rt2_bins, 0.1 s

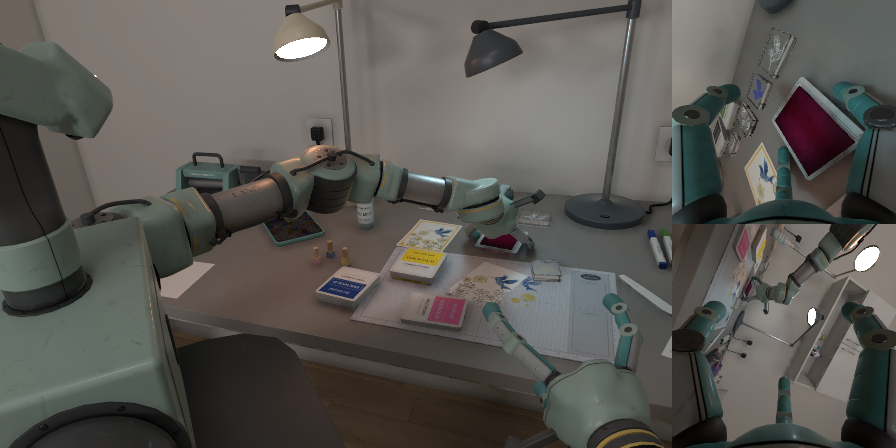R 500 -76 920, 34 94 -1, 2 1 100, 137, tips 0 -77 146, 66 38 147, -66 39 146. L 807 388 791, 65 49 -57, 30 -87 -40, 112, tips 0 67 147, 53 -31 147, -55 -32 147. Camera 128 -442 1309, 30 85 -43, 92 -37 -8

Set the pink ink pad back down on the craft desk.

0 128 128 128 128 128 128 10 128 128 128 128 128 128 128 128 128 126 125 135 127 130 123 64 128 137 127 142 120 126 115 121 126
